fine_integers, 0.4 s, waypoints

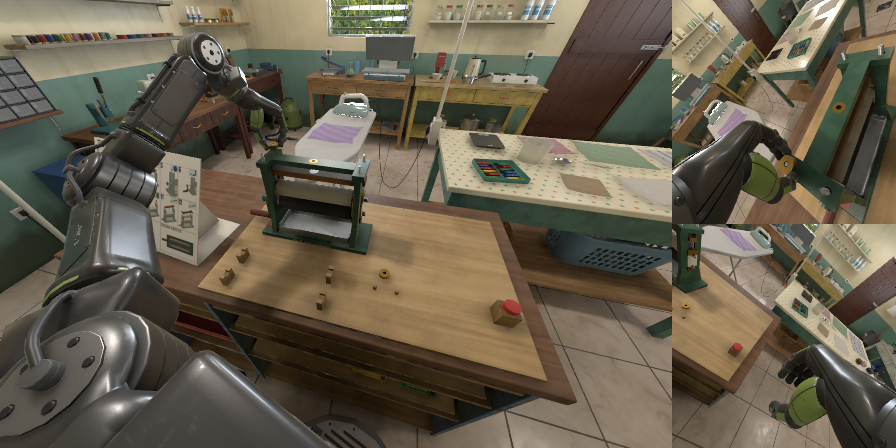R 351 -328 343, 0 0 -100, 97 26 0, 34, tips 15 22 125, 21 72 125, 4 71 125, -12 72 121, -27 74 109. L 522 492 282, -1 1 -100, -95 30 1, 25, tips 17 -28 123, 23 -67 125, 6 -69 125, -10 -40 57, -22 -41 52. Base. Head 30 42. Camera 94 43 526, 64 37 -67, 50 -86 0
35125,-32755,34345,-19106,-24927,46,3411,1497,2223,12460,2133,7156,12527,402,7113,12491,-1217,7201,12142,-2740,7418,10874,52198,49249,28176,18515,-25340,-159,2491,1715,-2809,12298,2290,-6692,12482,616,-6908,12480,-975,-4033,5708,-2203,-4115,5210,0,0,0,5284,7327

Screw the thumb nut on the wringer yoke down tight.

35147,-32835,34314,-19024,-25067,47,3384,1510,2221,12457,2130,7161,12525,405,7118,12487,-1215,7206,12139,-2748,7431,10874,52126,48975,28376,27658,-14772,-100,2413,1717,-2835,12360,2283,-6664,12476,599,-6867,12480,-1001,-4098,5701,-2175,-4115,5226,3,-35,-5,5305,7327
